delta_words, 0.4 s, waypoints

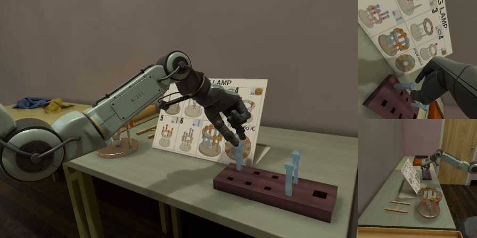R 137 270 664, 42 85 -31, 59 0 81, 13, tips 19 34 148, 20 79 150, 8 52 89, -13 48 79. Base. Camera 397, -3 29 96, 100 9 0

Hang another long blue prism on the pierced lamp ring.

R down 15 tipaway 0 close 6t500504500i501495500m500500499r500500500 B500500500
